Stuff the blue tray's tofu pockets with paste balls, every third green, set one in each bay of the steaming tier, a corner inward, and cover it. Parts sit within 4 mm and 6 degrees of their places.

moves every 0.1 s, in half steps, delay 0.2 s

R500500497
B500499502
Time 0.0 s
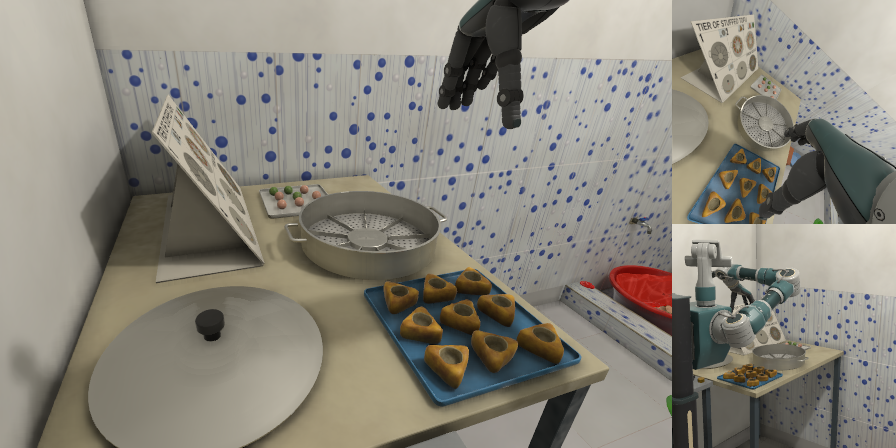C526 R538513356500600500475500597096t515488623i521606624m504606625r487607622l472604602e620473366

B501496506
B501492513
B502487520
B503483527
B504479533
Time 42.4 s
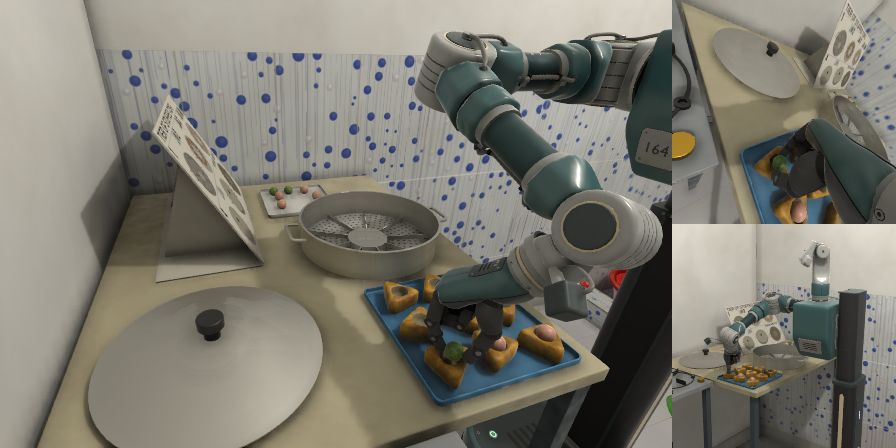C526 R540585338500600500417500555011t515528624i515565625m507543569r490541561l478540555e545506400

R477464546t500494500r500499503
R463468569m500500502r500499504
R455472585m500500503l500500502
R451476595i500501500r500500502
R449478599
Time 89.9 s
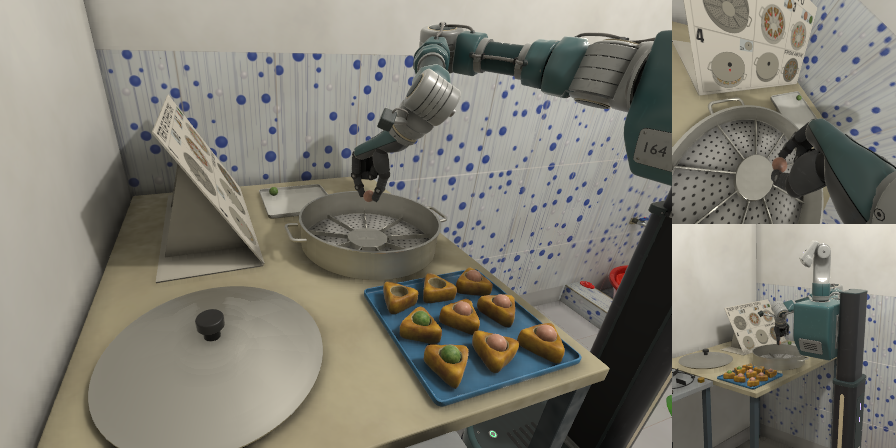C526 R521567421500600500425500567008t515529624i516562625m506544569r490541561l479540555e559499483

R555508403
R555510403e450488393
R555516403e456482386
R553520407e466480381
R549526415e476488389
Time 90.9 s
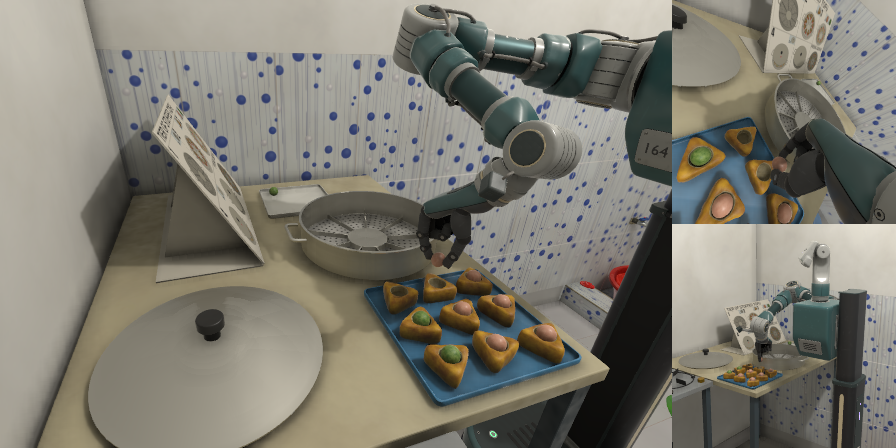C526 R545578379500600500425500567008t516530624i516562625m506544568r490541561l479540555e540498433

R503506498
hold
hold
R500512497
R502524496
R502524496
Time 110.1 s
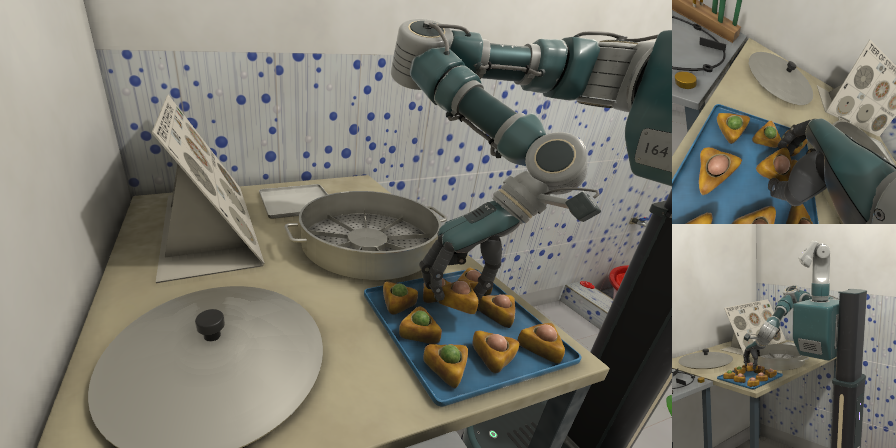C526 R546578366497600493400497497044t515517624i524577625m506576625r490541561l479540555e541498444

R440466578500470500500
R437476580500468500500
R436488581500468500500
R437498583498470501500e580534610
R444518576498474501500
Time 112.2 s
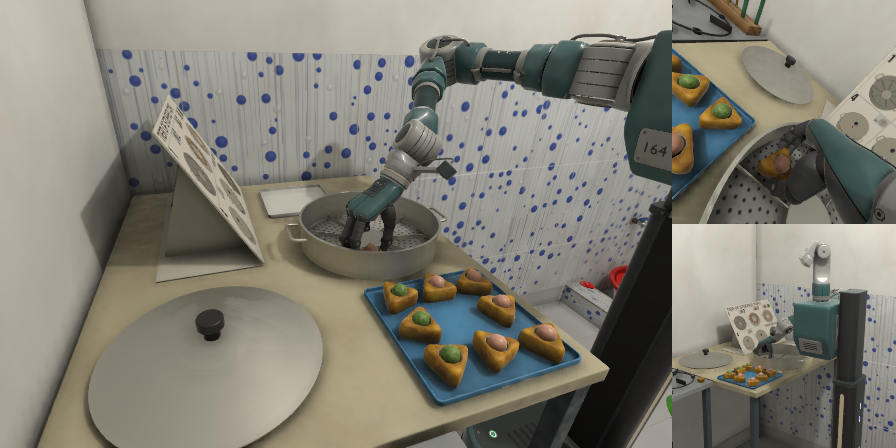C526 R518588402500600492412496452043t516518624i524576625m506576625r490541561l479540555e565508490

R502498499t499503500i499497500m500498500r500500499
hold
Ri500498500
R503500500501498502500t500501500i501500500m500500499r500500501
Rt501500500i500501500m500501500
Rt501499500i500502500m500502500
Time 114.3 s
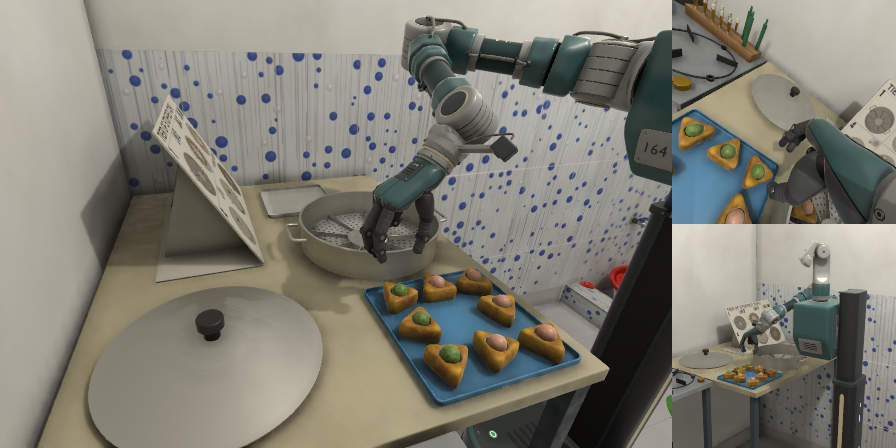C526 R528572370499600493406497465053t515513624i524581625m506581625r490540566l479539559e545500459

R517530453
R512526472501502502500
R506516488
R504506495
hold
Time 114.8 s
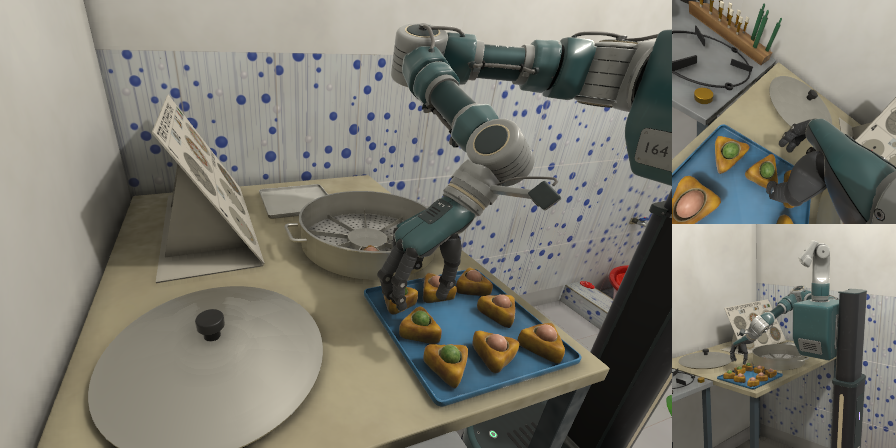C526 R532579356499600493405497470053t515513624i524581625m506581625r490540566l479539559e541504444

hold
R502514499t500497500i500503500m500504500
R502530499498500501500
R502536499m500503500
R502534499
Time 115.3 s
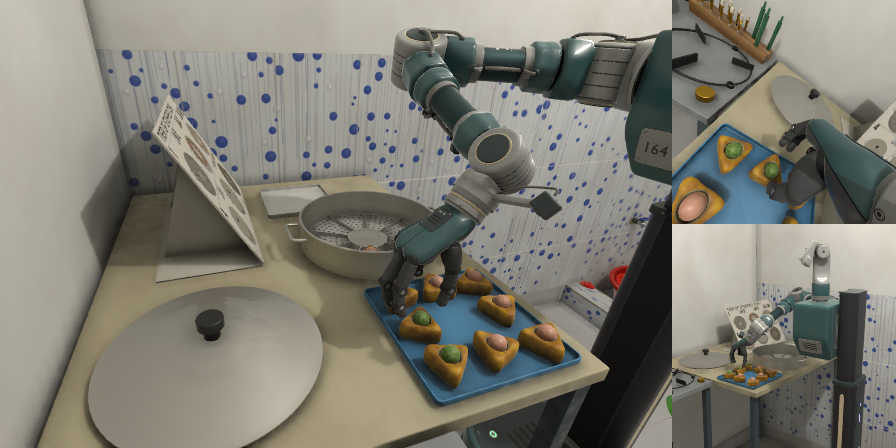C526 R532583356498600492405496470058t515511624i524583625m506584625r490540566l479539559e541506444

R502526499t500499500
R503520500
hold
hold
hold
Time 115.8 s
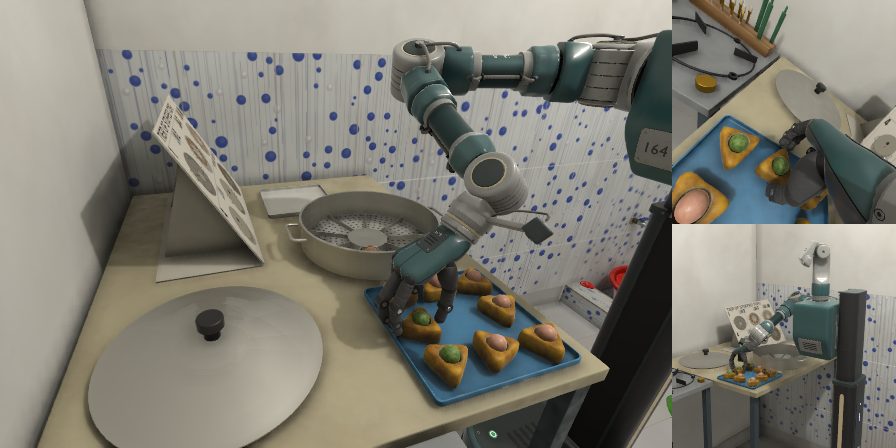C526 R532589356498600492405496470060t515510625i524584625m506584625r490540566l479539559e540510443

Rt500506500i500494500m500495500
Rt500511500i500489500m500489500
Rt500512500i500488500m500488500
Rt500501500i500499500m500499500
Rt500502500i499501500m500502500r500500499l500500499
Rt500503499r500500497l500500498
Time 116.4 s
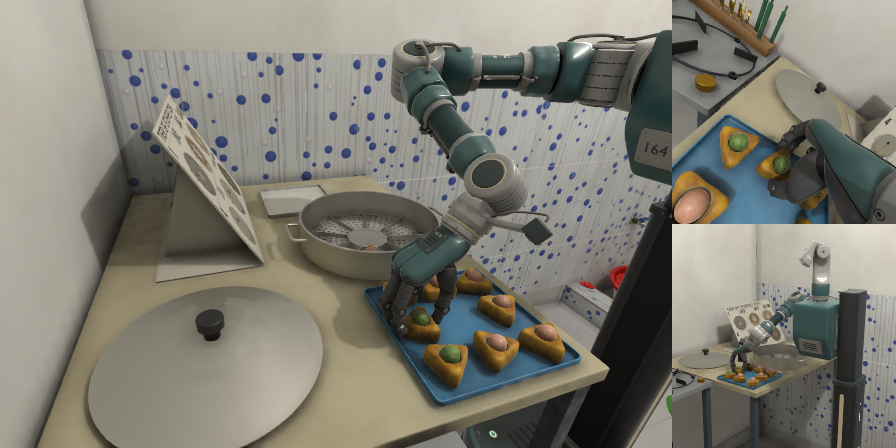C526 R532589356498600492405496470045t515516625i524576626m506576625r490540566l479539559e540510443

R502494499t500505499i500497499m500498499l500500497
R503482500r500500497
R501466504500502500500i500496500m500497500r500501498l501501498
R497452512500506500500r500501498
R486444528500510500500l500501499
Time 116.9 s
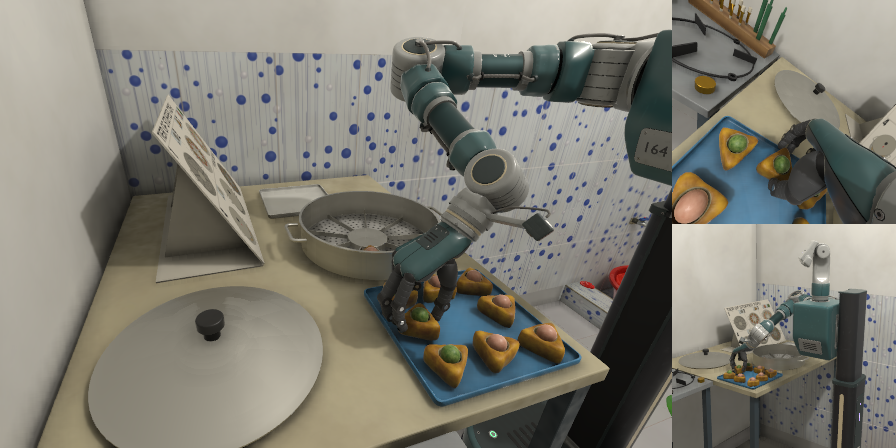C526 R532586356498600492405496470044t515517624i524576625m506577625r490540562l479539556e541508444

R475440548500514500500
R467442564500518500500
R461448575500520500500e526468573
R456460582502522499500
R454468586502522499500t501505500m500497500
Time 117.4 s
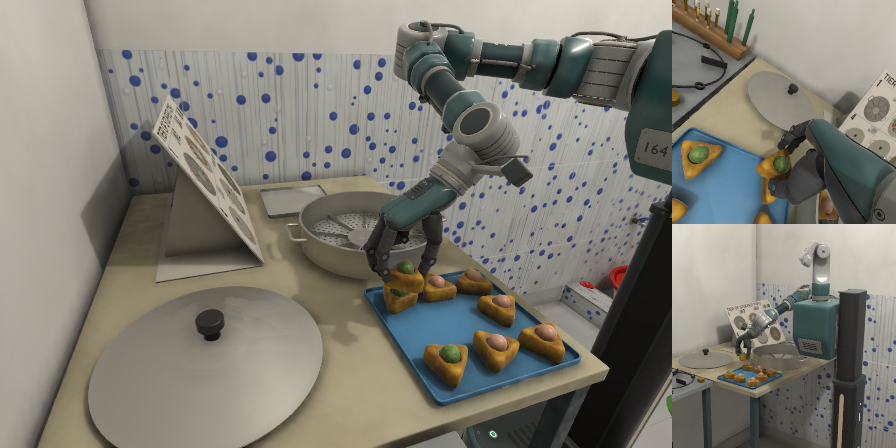C526 R524571370497600492401496483044t515517624i524576626m506577625r490541561l478540555e545500458

R453478589500524500500
R453488591500524500500
R453502591501522502500
R453516589501522502500e533506552
R459534579502522499500e524512537
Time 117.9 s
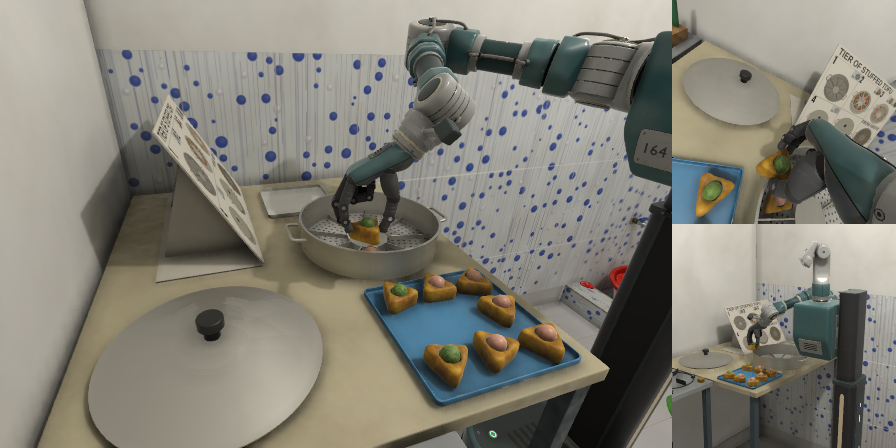C526 R511567394496600493400496504043t516518624i524576626m506576626r490541561l478540555e554500476

R467548564502518499500
R479560543501514502500
R491560521501510502500
R498550507501508502500
R502536499
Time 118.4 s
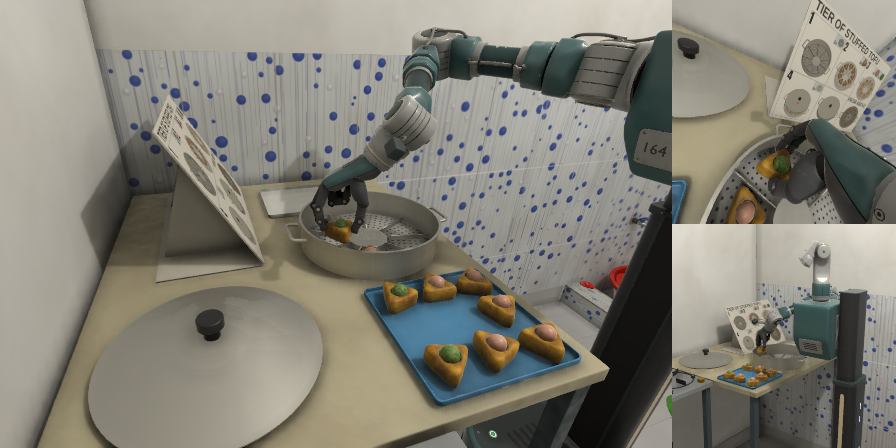C526 R503580409496600494402497519042t516518625i524576626m506576626r490541561l478540555e557505481

R502522499
R503508500
hold
Rt499504499i500497499m500498499
hold
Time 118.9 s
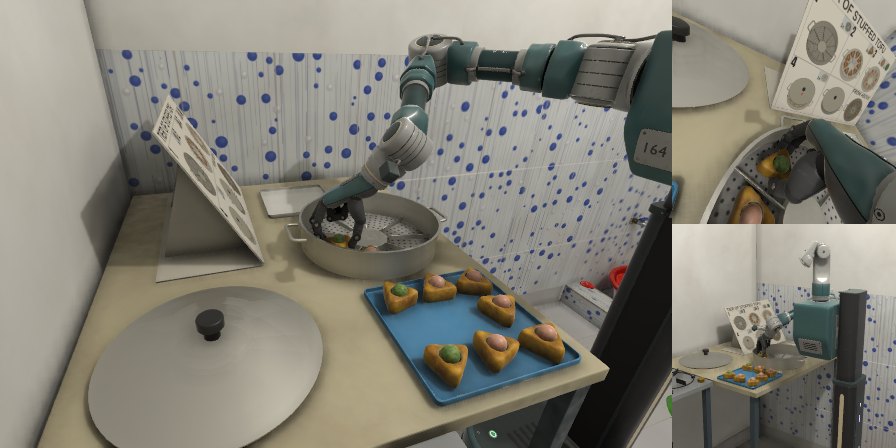C526 R503585409495600494402496521042t516518625i524575626m506575626r490541561l478540555e556507480

hold
R503506498500498500500
R503514498
R503516500
R503512500
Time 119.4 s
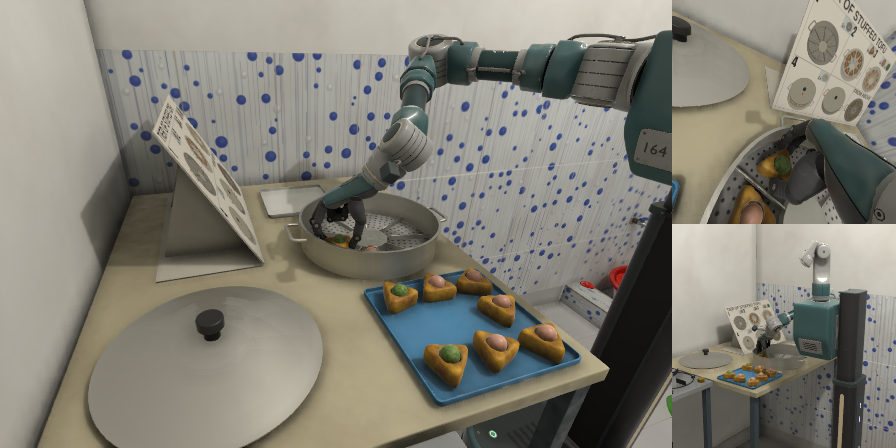C526 R503587409495600494402496520041t515518624i524575625m506575625r490541561l478540555e556508480

R502506499
hold
hold
hold
R503500498t501502500i500499500m500499500
Rt500499500i500501500m500500501
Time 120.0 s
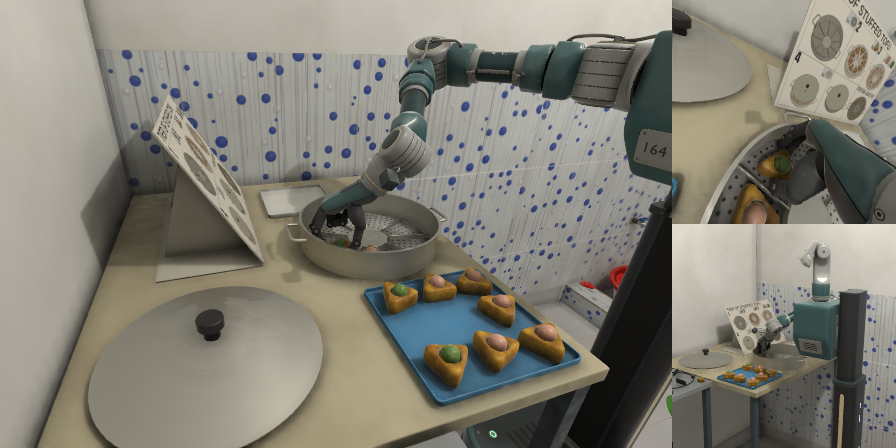C526 R503589409495600494402496520041t515518624i524574625m506575625r490541561l478540555e555508480

Rm500501500
Rt500498500i500502500m500502500
R502488499t500498500i500502500m500503499
R503474498t500497500i500503500m500503500
R508456494t500496500i500504500m500504500
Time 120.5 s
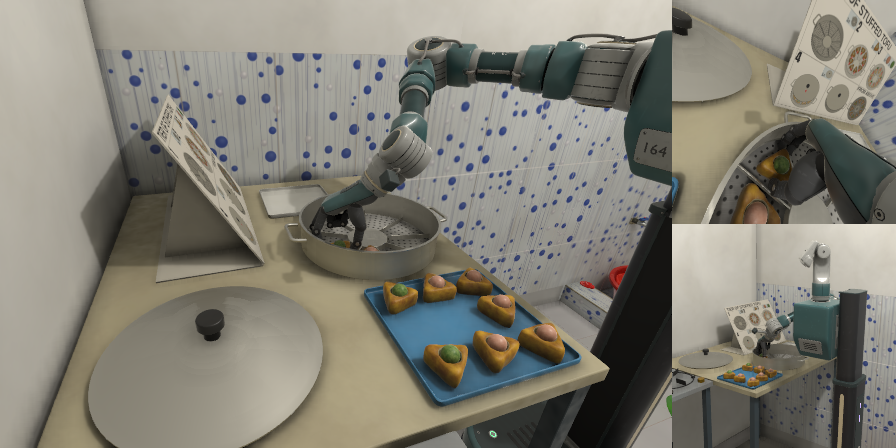C526 R503589409495600494402496520045t515517624i524576625m506577625r490541561l478540555e555508480

R517446490500502500500r500500502l500500502
R537442476500504500500e500476500
R561448461500506500500i500501500e490478483
R578460448500506500500r500500502l500500502e480478470
R586470445500508500500r500500502e474486457
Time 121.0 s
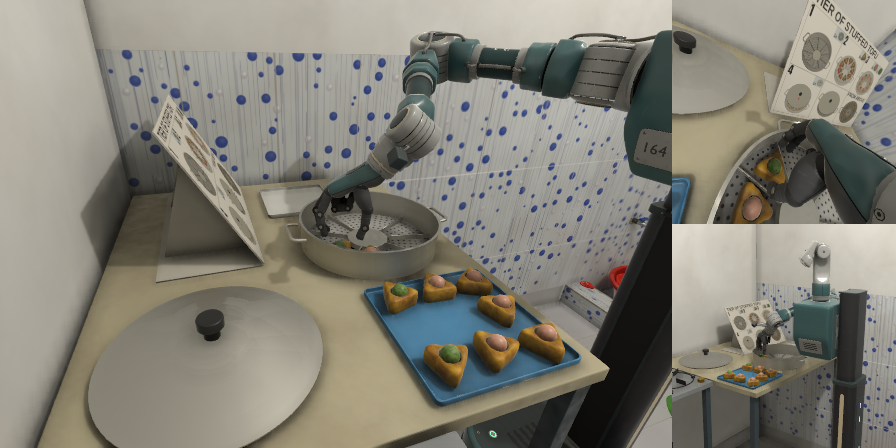C526 R508576405495600494402496522053t515513624i524580625m506581625r490541563l478540557e555503479

R591480441502508499500r500500502
R592488440502510499500r500500502
R592494440500510500500l501499501
R592498440500508500500
R592502440502508499500e465504394
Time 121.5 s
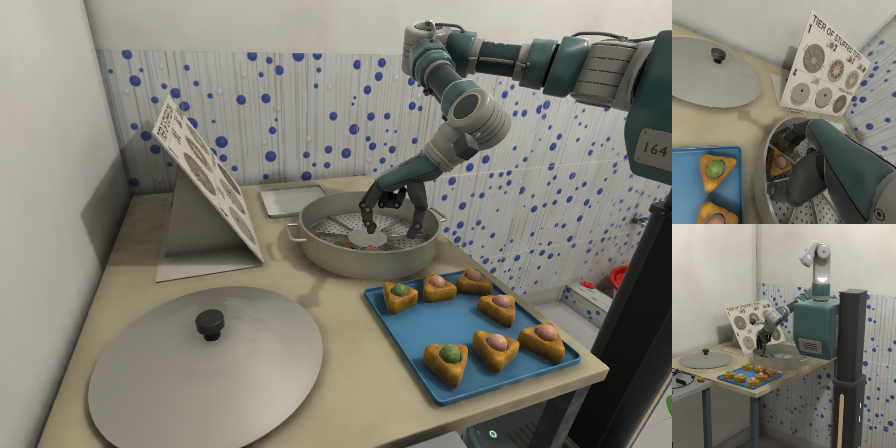C526 R531570391494600494404496529053t515512624i524581625m506581625r490541566l478540559e546501463

R594506439502508499500e469484379
R592512440500508500500e482462360
R589516442500508500500e494454356
R580522450502508499500e507462364
R567526456500508497500e513488389
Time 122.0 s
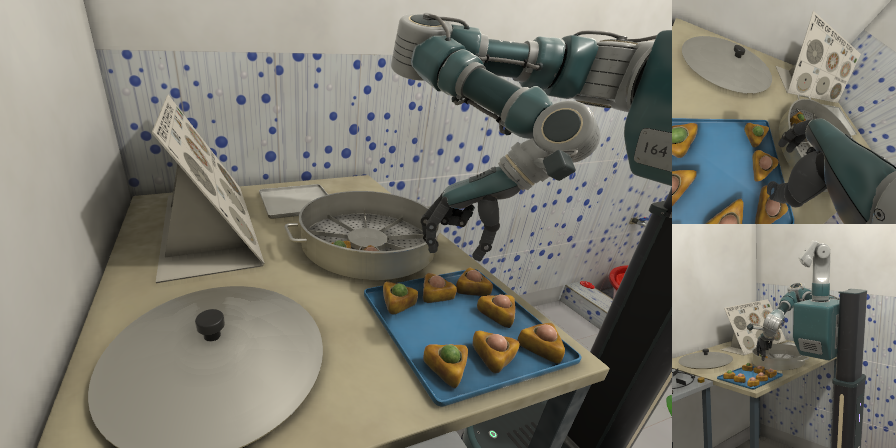C526 R554572375493600494407496536053t515512624i524581625m506581625r490541566l479539559e540496429

R546530471
R525528484500502500500
R509518496
hold
hold
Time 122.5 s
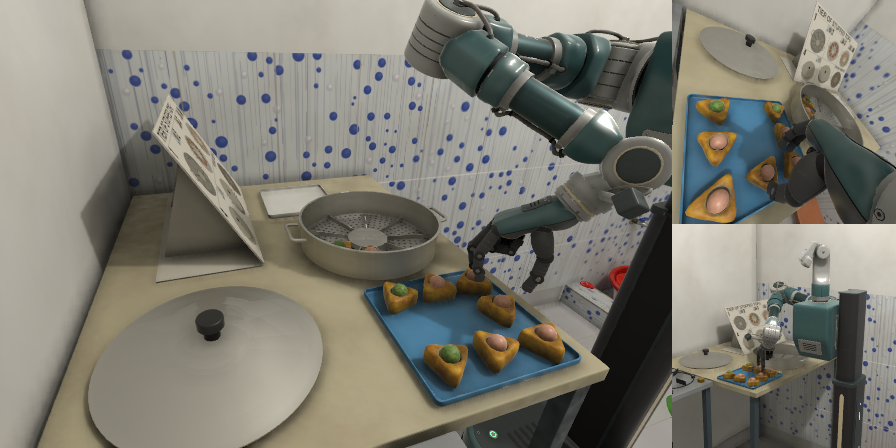C526 R567579367494600495409496541053t515512624i524581625m506581625r490541566l479539559e542497411

R503500498
R503502498t500498500i499503500m500503500
R503516498t500497500i499504500
R502530499499500498500m500503500
R502536499
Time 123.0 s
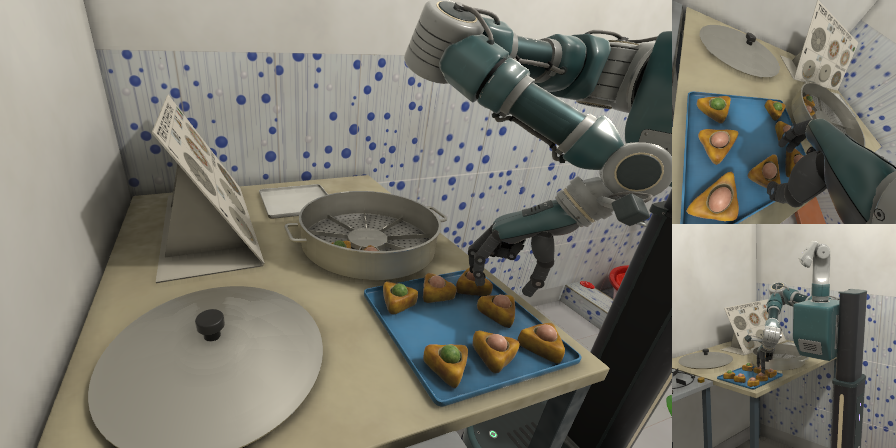C526 R567580367494600495409496540055t515512624i524582625m506582625r490541566l479539559e542498411

R502534499
R503526498
R502518499
R503510500
hold
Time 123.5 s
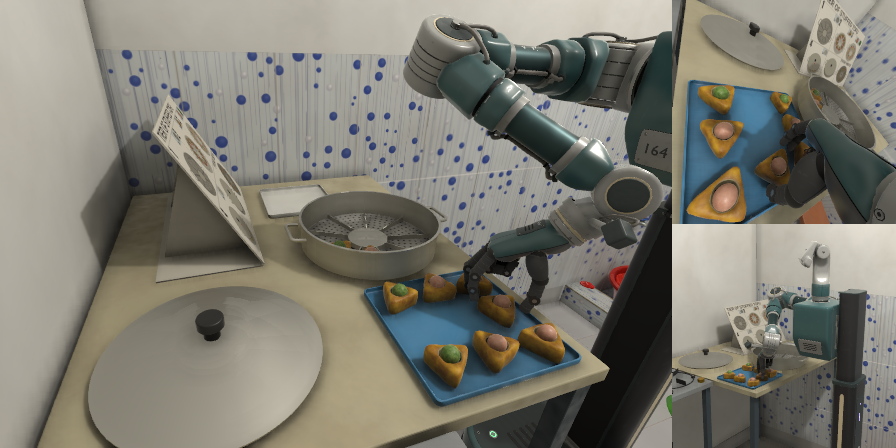C526 R567588367495600495409497540059t514510624i523584625m506584625r490541566l479539559e542504409

hold
hold
Rt501507500i500494500m500494500
Rt501512500i500489500m500489500
Rt500513500i500488500m500488500
Rt500502500i500499500m500499500
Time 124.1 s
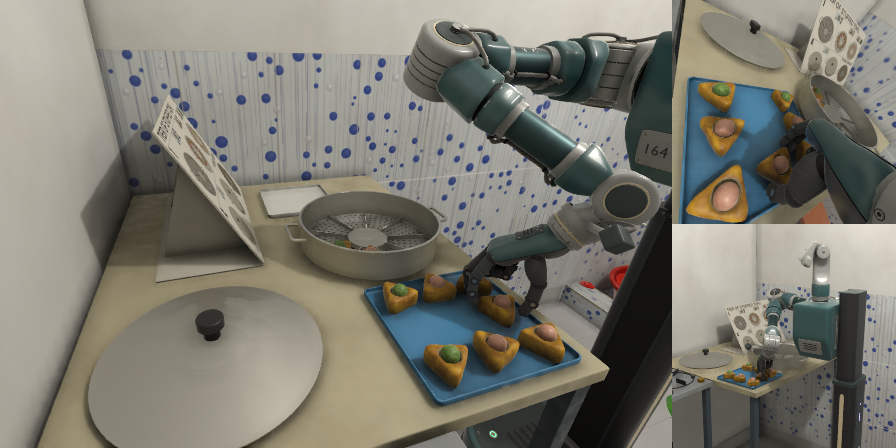C526 R567589367495600495409497540049t515515624i523579625m506579625r490541566l479539559e542504409

Rt500502500r500500498l500500498
Rr500500497
R502492499t500505500i500497500m500497500l500500497
R502482499r500500497
R498466501500502500500i500496500m500496499l500501498
R491452509500504500500r500501498
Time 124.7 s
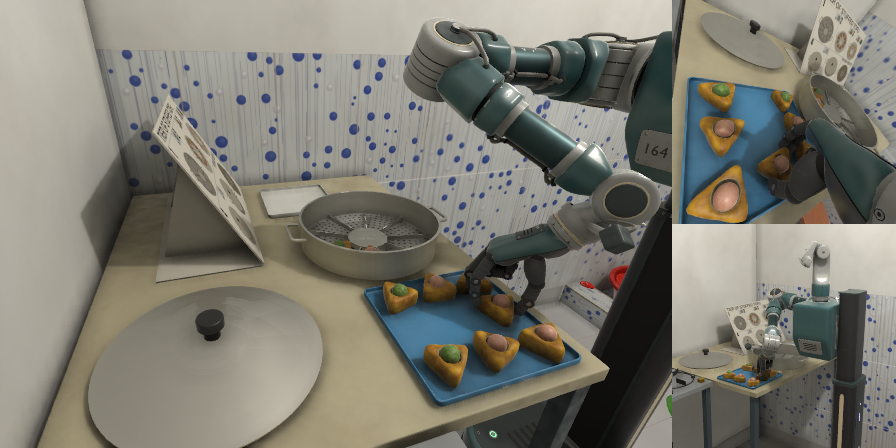C526 R567588367495600495409497541045t515518625i524578625m506577626r490541563l479539557e542503410

R477444519500508500500t501505499
R459442535500510500500
R443448547500512500500
R430458556500514500500
R424470563501514502500
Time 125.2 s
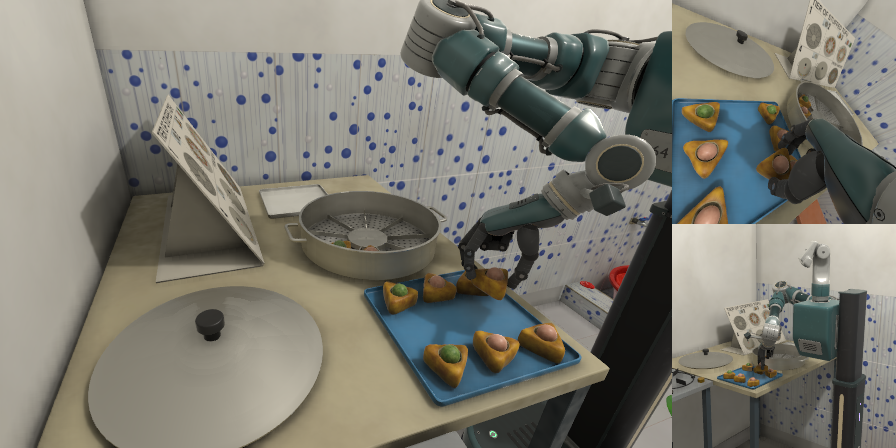C526 R560575373494600495411497546043t515518624i524577625m506576625r490541561l478540555e541492425

R421478565501514502500
R420486563501516502500
R418490564501518502500e520490589
R420496563500516500500
R418500564500516500500
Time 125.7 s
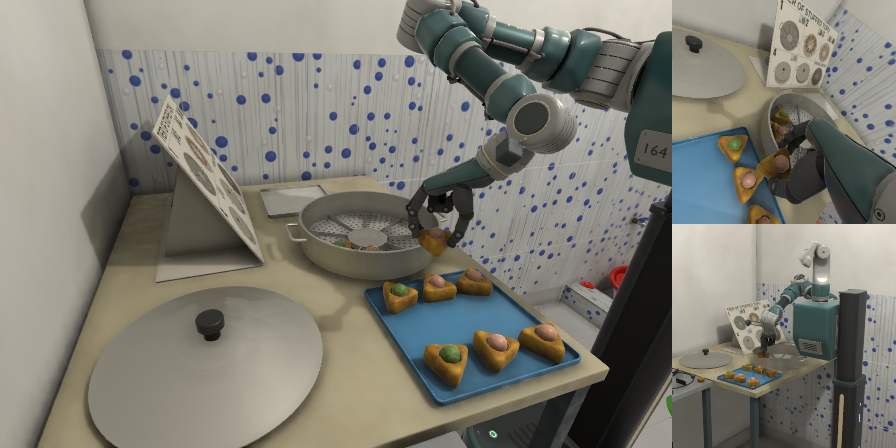C526 R539569389493600496418497558042t516519624i524577625m506576625r490541561l478540555e545488451

R419506566501516502500
R419510566501516502500
R420516563501516502500
R421522562501516502500e511536539
R426526559501514502500
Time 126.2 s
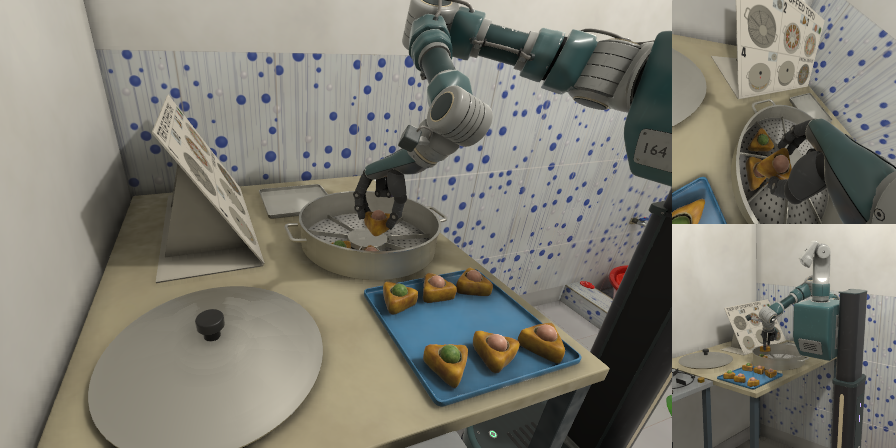C526 R516571407493600497428497569042t516519624i524576625m506576625r490541561l478540555e550491467

R434534555501512502500t500504500i499497500r500500499
R444536546500510503500
R459540532500508503500e500538510
R475536520501506502500e497536502
R490532510500504500500e496526498
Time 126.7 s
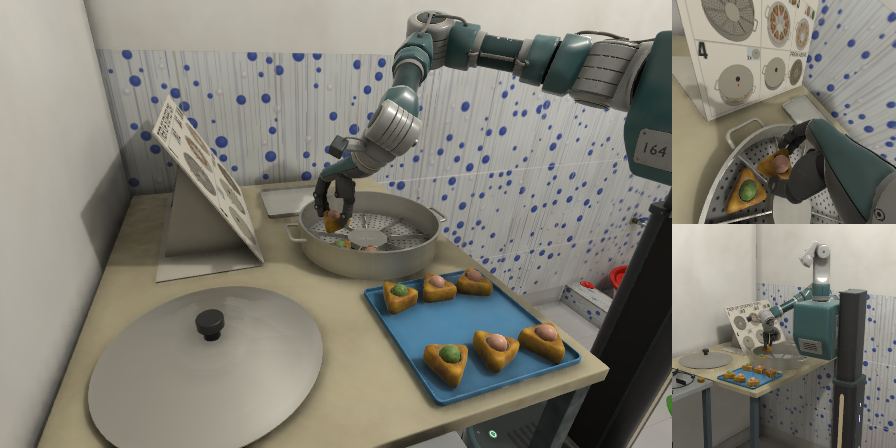C526 R498579421493600498436497577042t515519625i523576626m506575625r490541561l478540555e551499472

R497520502
hold
hold
hold
hold
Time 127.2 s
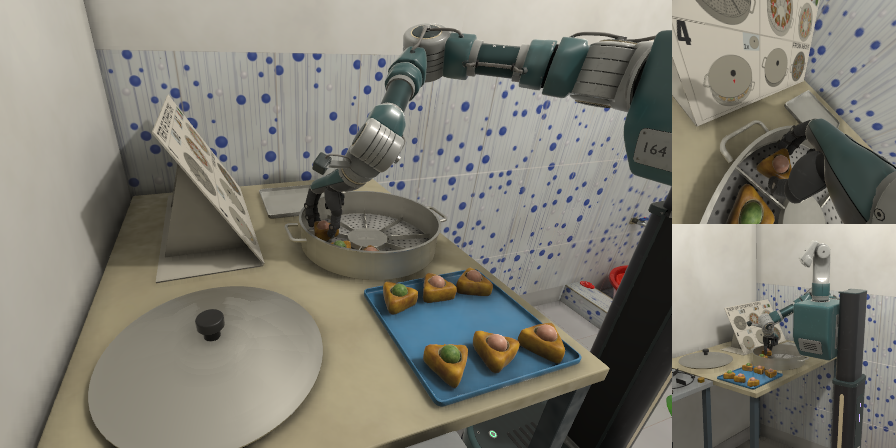C526 R496585423493600498438497578041t515519625i523576626m506575625r490541561l478540555e550503471

R504508499
R504516499
R503516500501500502500
R502510499
Rt499504499i500496499m501498500
hold
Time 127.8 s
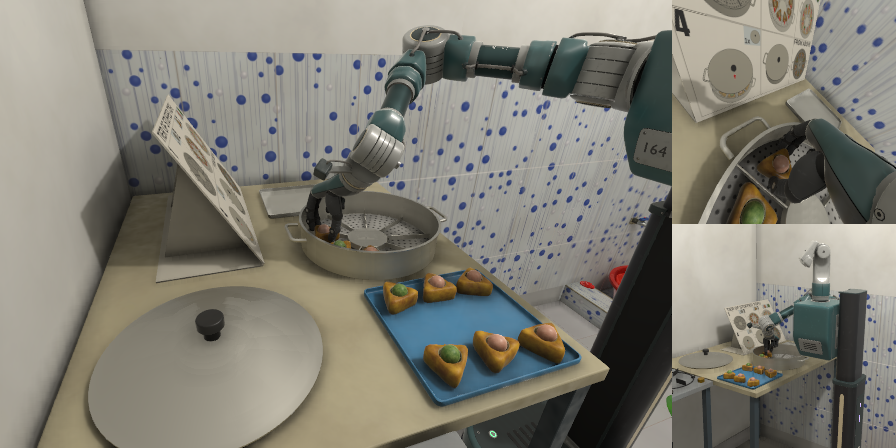C526 R496588424492600499438496578041t515519625i523576626m506575625r490541561l478540555e550504471

hold
hold
R502502499t501504500i500498500m500499500
R502502499500498500500t500501500i500499500
Rt500499500i500501500m500501500
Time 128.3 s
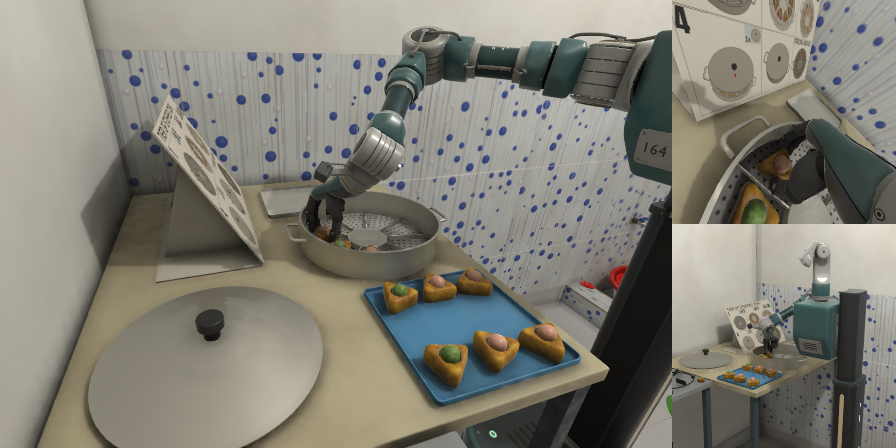C526 R496589424492600499438496578041t514519624i524575625m507575625r490541561l478540555e550504470

Rt500498500i500501500m500501500
R503488500t500498500i500502500m500502500
R504472499t500497500i500503500m500503500
R511456492500502500500t500495500i500505500m500505500r500500501l500500501
R521448482500506500500r500500502l500500502
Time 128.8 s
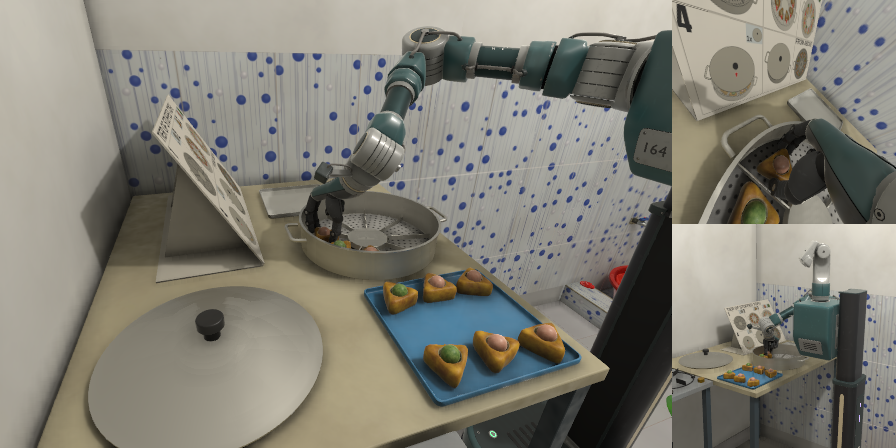C526 R496588424492600498437496578045t514517624i524577625m507576625r490541561l478540555e550503471

R540448463500510500500t501497500r500498503l501499503
R557452446500514500500r500499503
R572460435502518499500r500499503l501499502
R580466430500520500500e476486443
R583474427500522500500l500500501e475486434
